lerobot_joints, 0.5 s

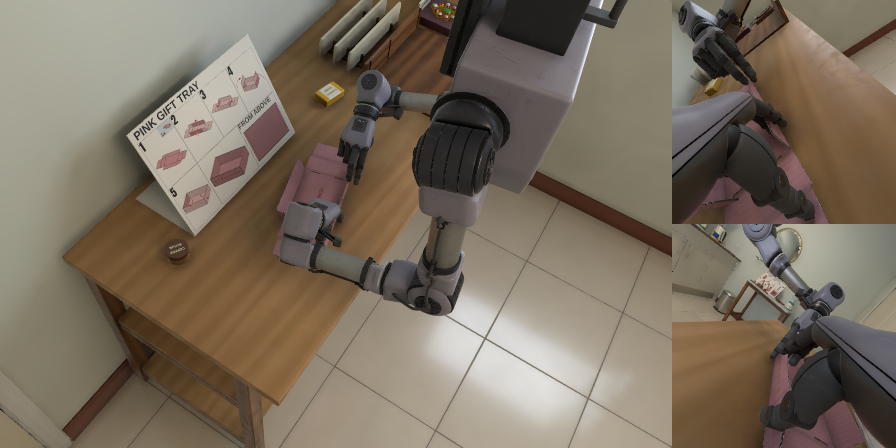R joints -9 13 80 -103 91 69, 280 -110 50, -6 47 -88, -11 87 48, 68, tips 15 8 124, 25 96 127, 5 87 125, -11 40 66, -27 37 60. L joints -13 2 95 -139 85 85, 277 77 15, -3 -3 -100, 2 100 -3, 95, tips 15 8 124, 26 -102 125, 5 -101 125, -11 -40 66, -27 -38 59. Torso joints 561. Base. Camera 10 874 1292, 17 -54 -82, -92 -40 7
{"right_j1.pos": -9.0, "right_j2.pos": 12.9, "right_j3.pos": 79.8, "right_j4.pos": -103.0, "right_j5.pos": 90.8, "right_j6.pos": 68.8, "right_grip.pos": 71, "right_thumb_x.pos": 15.3, "right_thumb_y.pos": 8.2, "right_thumb_z.pos": 124.3, "right_index_x.pos": 24.9, "right_index_y.pos": 95.9, "right_index_z.pos": 127.2, "right_middle_x.pos": 5.0, "right_middle_y.pos": 87.3, "right_middle_z.pos": 125.4, "right_ring_x.pos": -11.3, "right_ring_y.pos": 39.6, "right_ring_z.pos": 65.7, "right_little_x.pos": -27.0, "right_little_y.pos": 37.5, "right_little_z.pos": 59.6, "left_j1.pos": -13.0, "left_j2.pos": 1.9, "left_j3.pos": 94.9, "left_j4.pos": -139.5, "left_j5.pos": 85.5, "left_j6.pos": 85.1, "left_grip.pos": 98, "left_thumb_x.pos": 15.2, "left_thumb_y.pos": 8.3, "left_thumb_z.pos": 123.6, "left_index_x.pos": 25.5, "left_index_y.pos": -101.6, "left_index_z.pos": 124.7, "left_middle_x.pos": 5.0, "left_middle_y.pos": -100.9, "left_middle_z.pos": 125.1, "left_ring_x.pos": -11.3, "left_ring_y.pos": -40.0, "left_ring_z.pos": 66.5, "left_little_x.pos": -27.0, "left_little_y.pos": -37.5, "left_little_z.pos": 59.2, "t1.pos": 560.7, "forward.pos": 0.0, "left.pos": 0.0, "turn_left.pos": 0.0}

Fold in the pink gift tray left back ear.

{"right_j1.pos": -2.5, "right_j2.pos": 10.1, "right_j3.pos": 74.5, "right_j4.pos": -106.2, "right_j5.pos": 91.5, "right_j6.pos": 69.6, "right_grip.pos": 69, "right_thumb_x.pos": 15.4, "right_thumb_y.pos": 6.9, "right_thumb_z.pos": 124.3, "right_index_x.pos": 24.7, "right_index_y.pos": 88.4, "right_index_z.pos": 125.3, "right_middle_x.pos": 5.0, "right_middle_y.pos": 86.6, "right_middle_z.pos": 125.4, "right_ring_x.pos": -11.3, "right_ring_y.pos": 40.1, "right_ring_z.pos": 66.5, "right_little_x.pos": -27.0, "right_little_y.pos": 37.5, "right_little_z.pos": 59.6, "left_j1.pos": -12.9, "left_j2.pos": 1.3, "left_j3.pos": 94.2, "left_j4.pos": -141.5, "left_j5.pos": 85.0, "left_j6.pos": 85.5, "left_grip.pos": 97, "left_thumb_x.pos": 16.0, "left_thumb_y.pos": 6.3, "left_thumb_z.pos": 124.1, "left_index_x.pos": 25.6, "left_index_y.pos": -101.0, "left_index_z.pos": 125.8, "left_middle_x.pos": 5.0, "left_middle_y.pos": -101.9, "left_middle_z.pos": 126.9, "left_ring_x.pos": -11.3, "left_ring_y.pos": -40.0, "left_ring_z.pos": 67.1, "left_little_x.pos": -27.0, "left_little_y.pos": -37.5, "left_little_z.pos": 59.2, "t1.pos": 560.0, "forward.pos": 0.0, "left.pos": 0.0, "turn_left.pos": 0.0}
